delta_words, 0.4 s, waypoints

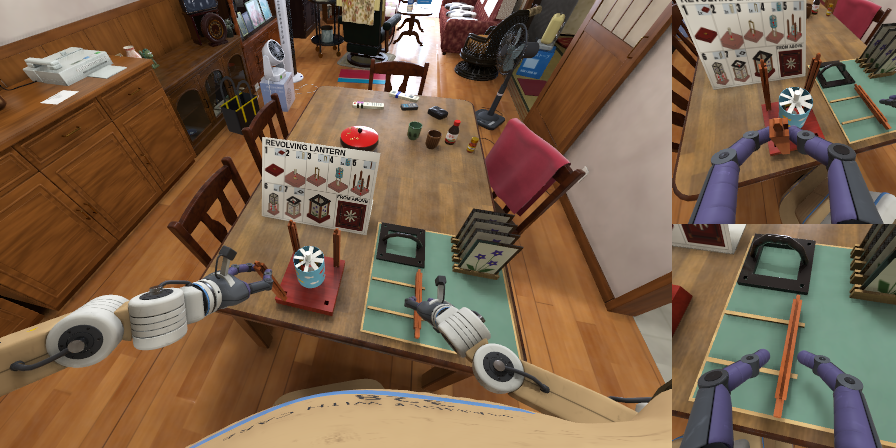R 240 688 283, 2 81 59, 100 3 -7, 31, tips 0 -24 146, 0 23 147. L -165 524 284, 37 65 66, 90 -7 -43, 11, tips 0 10 145, 0 -17 146. Base. Head -9 51. Camera 1506, 0 78 63, 100 0 0

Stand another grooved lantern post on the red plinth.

R right 3 down 38 away 1 tipnear 4 cw 9 tipright 1 open 1i500501500 L right 12 down 28 away 41 tipnear 4 ccw 12 tipleft 5 close 11t500474485i500541474 B500500500 E500500
